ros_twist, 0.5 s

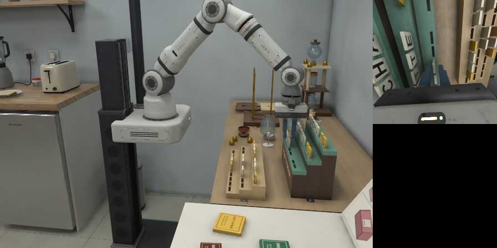R 603 -180 143, 0 0 -100, -100 0 0, 18. Base. Camera 445 -1396 577, -18 93 -31, 98 18 -3

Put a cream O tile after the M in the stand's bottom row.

twist: {linear: {x: -0.164, y: -0.001, z: -0.001}, angular: {x: 0.00, y: 0.00, z: 0.00}}
gripper: {position: 0.018}
cmd_vel: {linear: {x: 0.000, y: 0.000}, angular: {z: 0.000}}
